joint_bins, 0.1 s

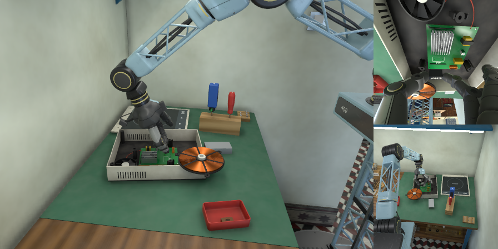R joints -7 60 -18 74 8 72 75, 765 -68 93, -41 -10 -91, 11 -99 6, 30, tips 0 -28 176, 30 111 167, 0 26 178, -30 116 164. Torso joints 563. Base. Camera 685 741 557, 0 -90 -43, -100 -2 4

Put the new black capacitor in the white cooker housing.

129 132 128 125 128 129 129 25 128 128 128 128 128 128 128 128 128 128 128 128 128 128 128 128
